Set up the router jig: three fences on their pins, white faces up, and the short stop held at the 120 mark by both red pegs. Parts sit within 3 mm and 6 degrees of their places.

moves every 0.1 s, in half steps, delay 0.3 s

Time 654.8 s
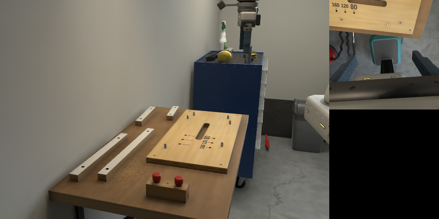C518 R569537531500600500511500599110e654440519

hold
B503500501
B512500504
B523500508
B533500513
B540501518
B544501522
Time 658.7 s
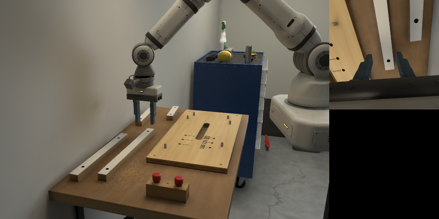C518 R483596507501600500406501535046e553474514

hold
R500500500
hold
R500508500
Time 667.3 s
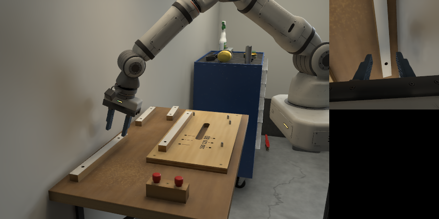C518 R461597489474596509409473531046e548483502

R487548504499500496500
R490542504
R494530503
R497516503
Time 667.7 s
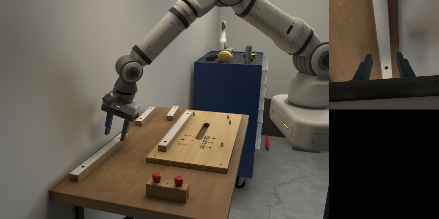C518 R459603490476597508408475531046e545487502

hold
R500500500
R500500500500500500481
hold
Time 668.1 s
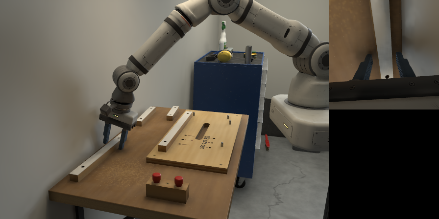C518 R458609490477597507408476531046e542493502

hold
hold
R501498499
R506500497
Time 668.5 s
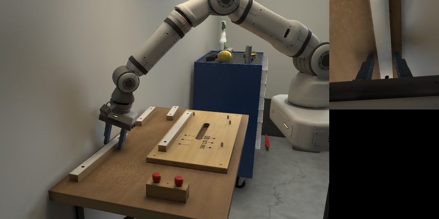C518 R458610490477597507408476531035e542493502

R510504496499500499496
R520506495496500487500
R526508492492500474500
R523508492489500469500
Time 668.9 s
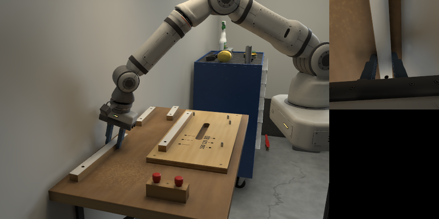C518 R458609490477597507408476531028e542492502

R518506493489498469500
R510504496493498479490
R504502499497500491490
R503500500499500499490
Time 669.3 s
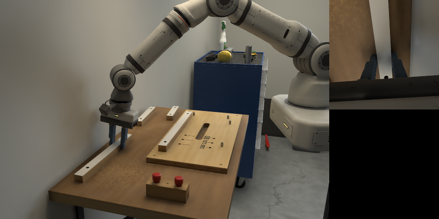C518 R462610489488599504406487532027e541495503

hold
R500500500
hold
hold
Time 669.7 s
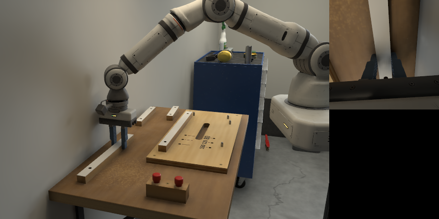C518 R463610488500600500405500532025e539498504

R500478500
R506454500
R527434499
R554432498500502500500
R575444497500506500500
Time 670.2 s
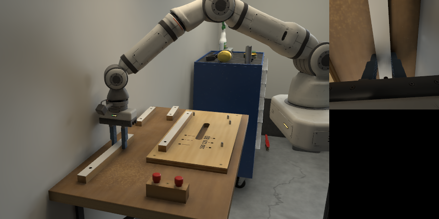C518 R463609488500600500405500531025e539497504

R586464497500512500500
R572484497500524500500
R551492498500534500500
R535498499499538499500
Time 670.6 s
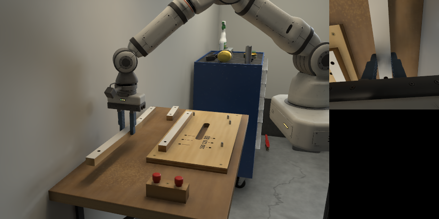C518 R473596488499600500406500533025e548483504

R533498499499538499500
R533496499500538500500
R534496498500538500500
R534496498500538500500
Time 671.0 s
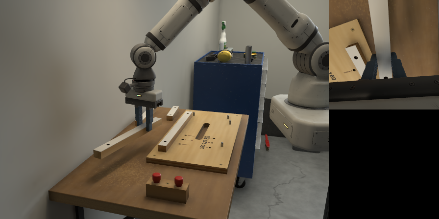C518 R484594488499600500413499550025e555474504

R533496499500538500500
R533496499500538500500
R533498499499536499500
R533496499499536499500
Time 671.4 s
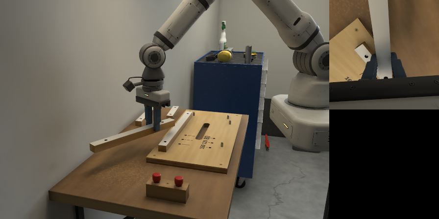C518 R491594488500600500430500572025e558470504

R533496499500538500500
R533496499500538500500
R533496499500538500500
R533496502500538500500
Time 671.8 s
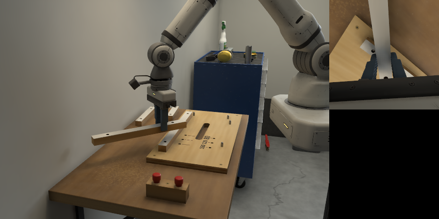C518 R499593488500600500455500589025e562467504

R533496502500538500500
R534496500500538500500
R533496499500538500500
R533496499500538500500
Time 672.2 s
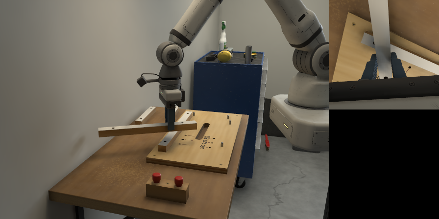C518 R505592488500600500482500598025e566464504

R533496502500538500500
R533496502500538500500
R533496502500538500500
R533496502500538500500
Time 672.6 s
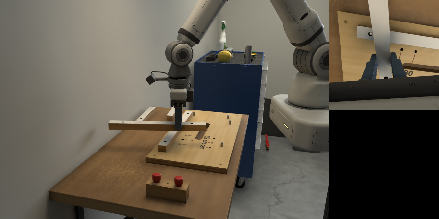C518 R512592488500600500510500600025e569461504

R533496502500538500500
R533496502500538500500
R533496502500538500500
R532494505500538500500
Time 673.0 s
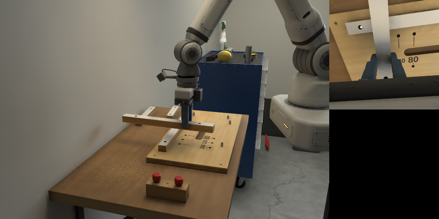C518 R518591488500600500534500594025e573458505

R532494505500536500500
R532494505500536500500
R532496505500538500500
R531496506501538501500
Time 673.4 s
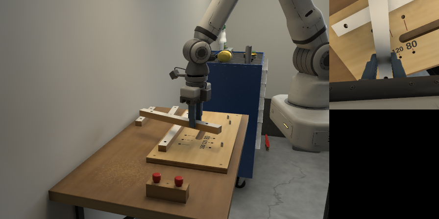C518 R526590489500600500561500579025e577455505

R532496508500538500500
R532494508500538500500
R530494508500538500500
R532498508501538499500
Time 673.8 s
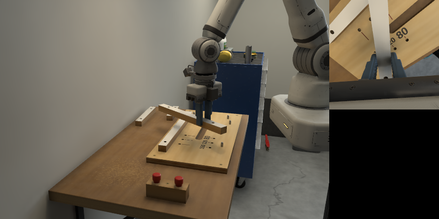C518 R532589490500600500581500559025e582453506

R532500508501538499500
R531502509500538500500
R531504509501538501500
R530508508501538501500
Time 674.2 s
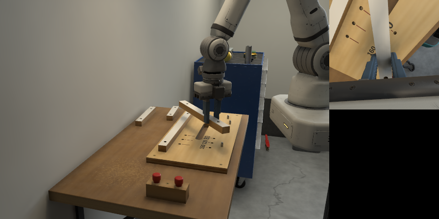C518 R539589492500600499594500535025e586450507

R527514505500538500500
R523520506500538500500
R517526506500538500500
R511528503500538500500
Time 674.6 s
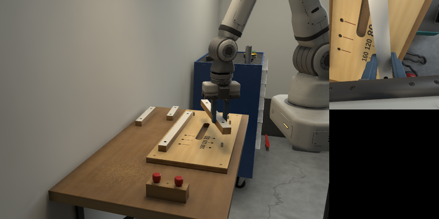C518 R545590493500600500600500507025e589449508

R506528500500534500500
R503518500500522500500
hold
hold
